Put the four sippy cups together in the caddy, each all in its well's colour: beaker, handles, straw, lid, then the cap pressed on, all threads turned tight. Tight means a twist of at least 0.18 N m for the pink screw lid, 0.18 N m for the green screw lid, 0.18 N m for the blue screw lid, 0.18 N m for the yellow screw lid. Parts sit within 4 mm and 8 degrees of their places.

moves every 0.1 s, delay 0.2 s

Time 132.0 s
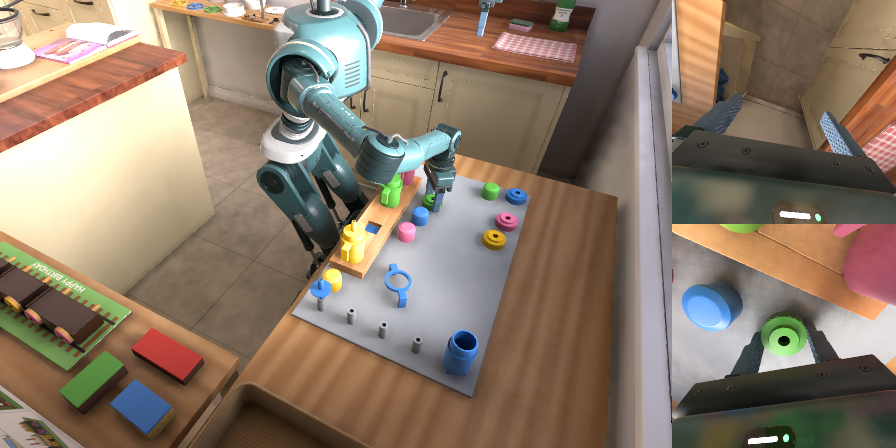C542 R569692487499600500485499599057e523618431 L619615618499600500531500595110e553564655

R493447499500487500500
R486439498500482500500
R476440496500479501500
R463447494500478501500
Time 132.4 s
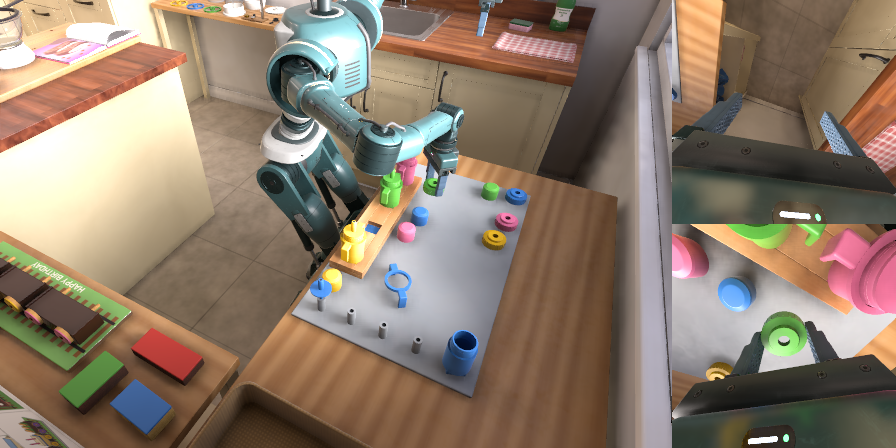C542 R567672487500600500469500595057e519608428 L619615618499600500531500595110e553564655

R451457493500478500500
R445473492500480500500e459486484
R447487492500483501500
R462501495500490502500
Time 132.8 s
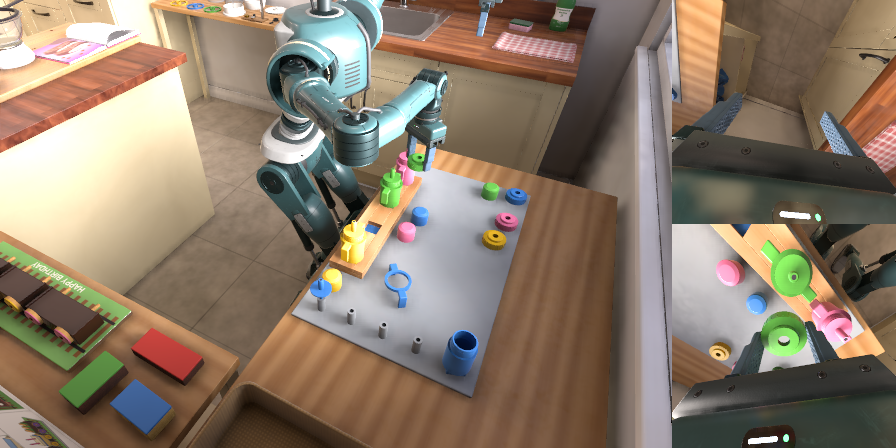C542 R548654484501600500442500581057e505601422 L619615618499600500531501595110e553564655

R479509497500495501500
R492509499
hold
hold
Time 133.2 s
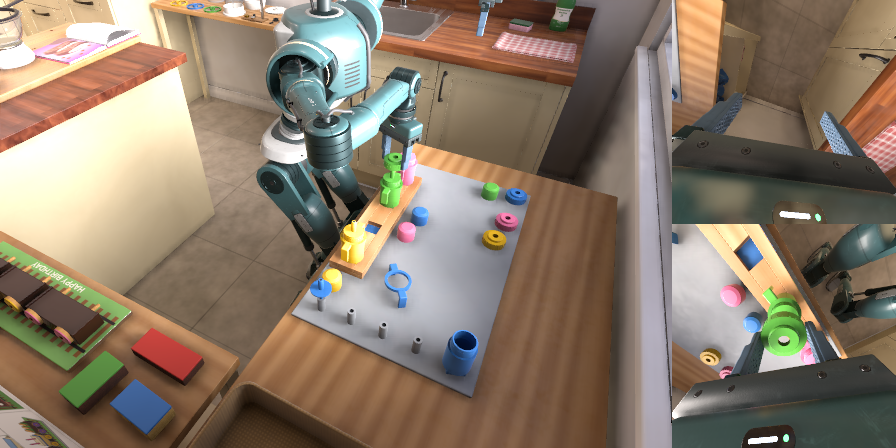C542 R537656482500600500434500575057e497601419 L619615618499600500531500595110e553564655

hold
R500505500
R500511500
R500517500
R499521500
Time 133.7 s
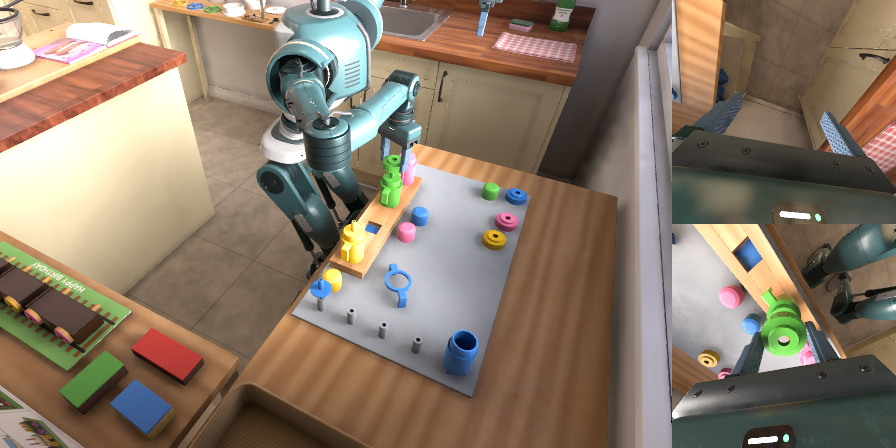C542 R538658482500600500434499575057e497602419 L619615618500600500531500595110e553564655

R500520500
R500517500
R500513500
R500510500
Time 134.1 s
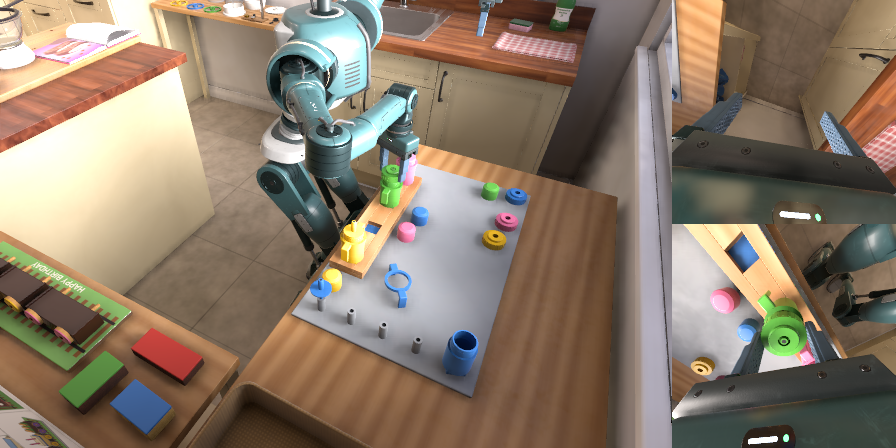C542 R537667482499600500434499575057e497606419 L619615618500600500531500595110e553564655

R500506500
hold
hold
R500503500500514500500
R500503500500530500500
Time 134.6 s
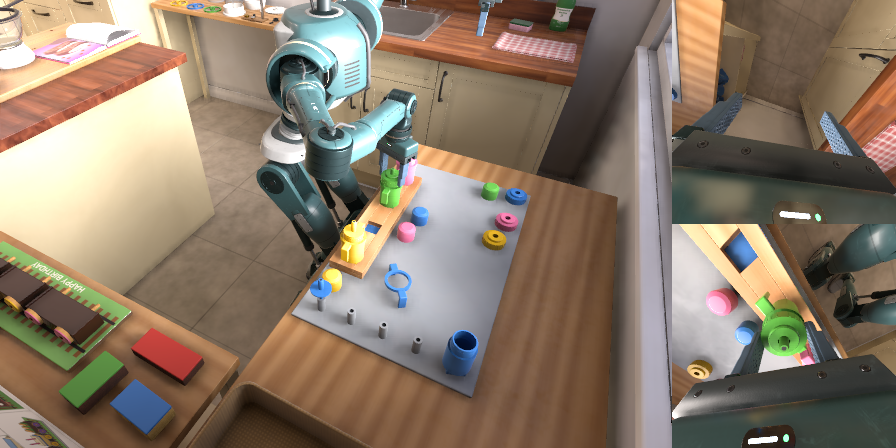C542 R537668482500600500434499575057e497607419 L619615618500600500531500595110e553564655

R500503500500544500500e501499500
R500503500500552500500
R500503500500557500500
R500503500500557500500
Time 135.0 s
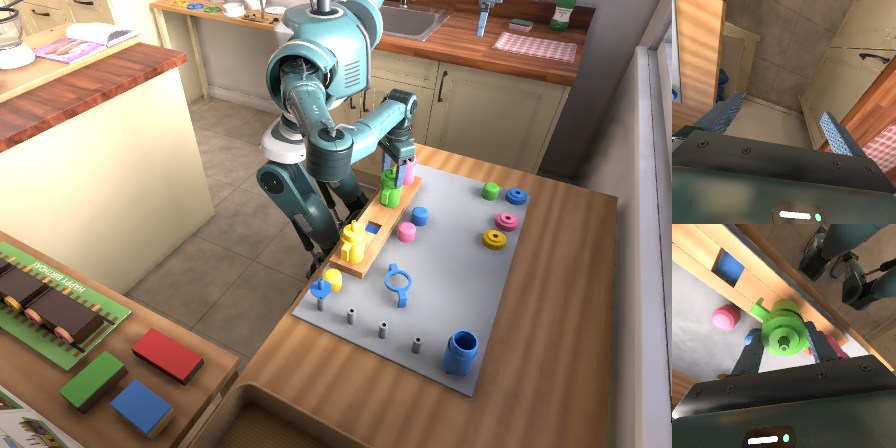C542 R537668483499600500473500596057e497607419 L619615618499600500531500595110e553564655

R500503500500557500500
R500503500500557500500
R500503500500557500500e500501500
R500503500500557500500
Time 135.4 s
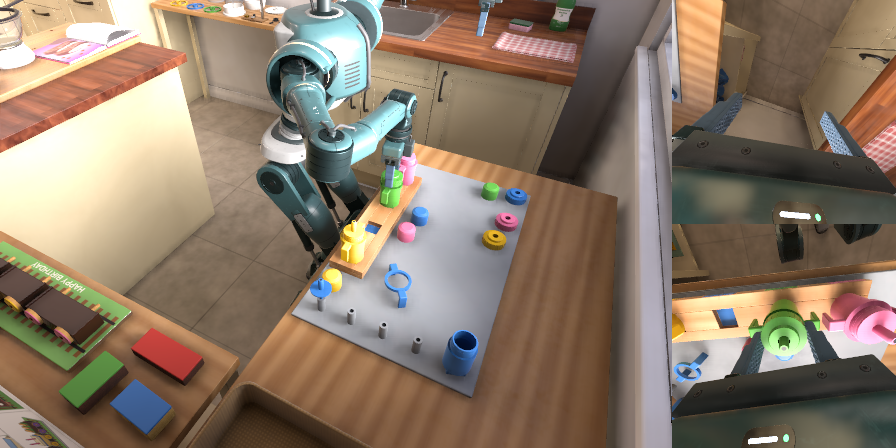C542 R537668483499600500551500586057e497608419 L619615618500600500531500595110e553564655

R500503500500558500500
R500503500500558500500
R500502500500557500500e500501500
R500502500500556500500
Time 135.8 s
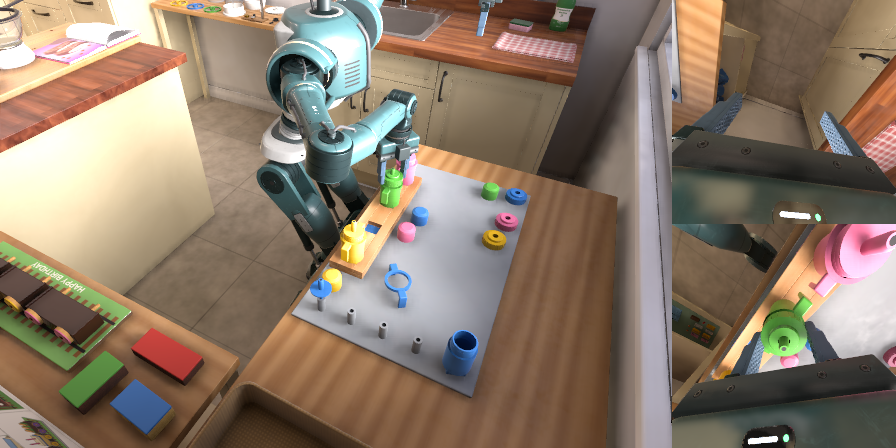C542 R537668483499600501599500513057e497609419 L619615618500600500531500595110e553564655

R500502500500557500500
R500502500500557500500
R500502500500557500500e500501500
R500502500500557500500
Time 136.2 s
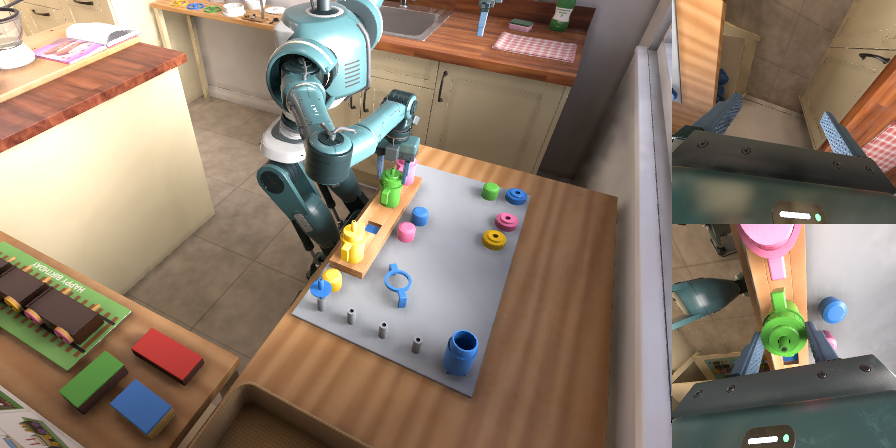C542 R537668483500600501584501446057e497610419 L619615618500600500531500595110e553563655

R500502500500557500500
R499502500500557500500e500500500
R499502500500557500500
R500502500500557501500
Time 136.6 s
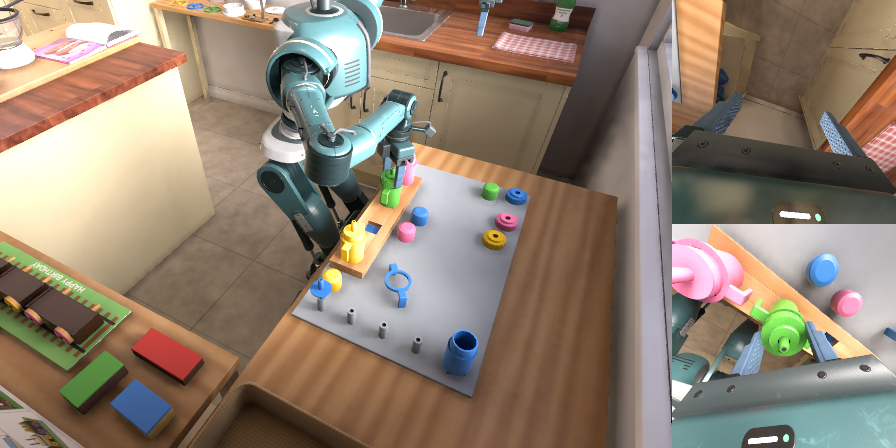C542 R538668483500600500520501402057e497610419 L619615618500600500531500595110e553563655

R500502500500557501500
R499501500500557500500
R499501500500557500500e499502500
R500501500500557500500
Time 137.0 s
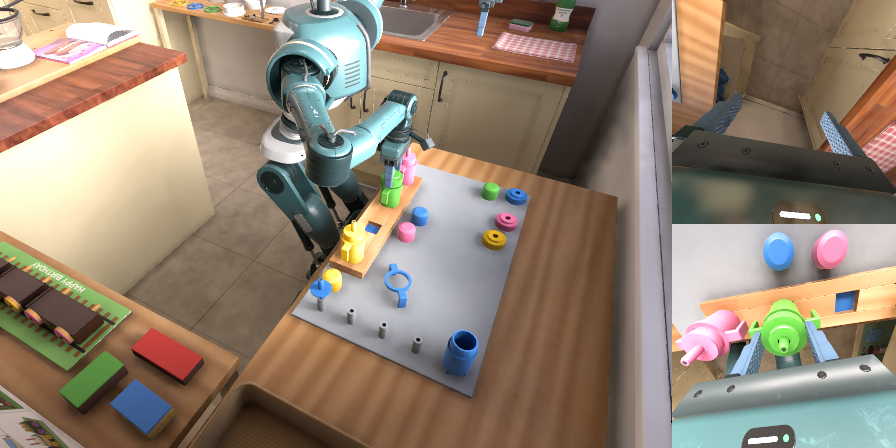C542 R538668483500600500443500418057e497611419 L619615618499600500531500595110e553564655

R500501500500557501500
R500501500500555500500e500501500
R500501500500548500500
R500501500500537500500
